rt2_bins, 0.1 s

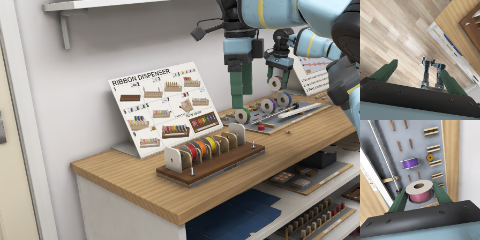R 427 -735 129, 18 -10 -98, 85 -48 20, 62. L 393 284 319, 0 0 -100, 0 -100 0, 110. Base. Camera 240 1131 523, 32 -91 -28, -95 -30 -8

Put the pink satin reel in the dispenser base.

0 130 132 128 128 128 128 140 128 128 128 128 128 128 0 128 128 128
